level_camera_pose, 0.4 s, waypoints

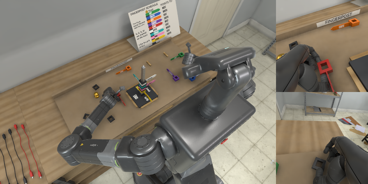R 410 967 846, -4 90 43, 100 0 10, 27, tips 16 18 106, 16 76 108, 6 44 74, -10 40 66, -21 39 60. L -133 989 594, 34 91 24, 58 0 -82, 17, tips 17 -24 107, 17 -68 108, 6 -43 74, -10 -40 66, -22 -39 60. Base. Camera 1004, 1 85 53, 100 -1 0
R602742462496590543600500510027t500500500i500500500m500500500r500500500l500500500 L467747399534591524558500418017t500500500i500500500m500500500r500500500l500500500 B500500500

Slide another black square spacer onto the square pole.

R602742462496590543600500510026r500501500 L467744399534591524557500418001t501488495i502513494m500500495r500500495l501499497
